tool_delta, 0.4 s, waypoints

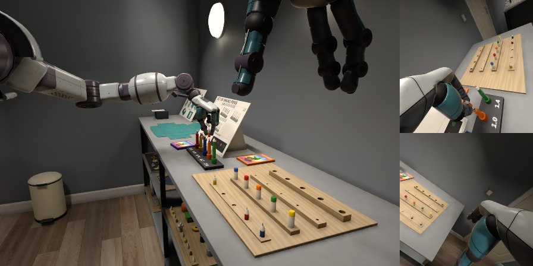R 115 10 314, 0 100 0, 93 0 37, 119, tips 21 -14 152, 30 130 154, 6 130 155. L 40 264 1127, 8 100 -1, -89 8 45, 0, tips 22 -43 153, 25 -69 155, 9 -56 79. Base. Camera 415, 0 23 97, 100 2 0

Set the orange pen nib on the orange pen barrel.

R500500500 L500501510501500500500t503489497i502511496m500500500 B500500500
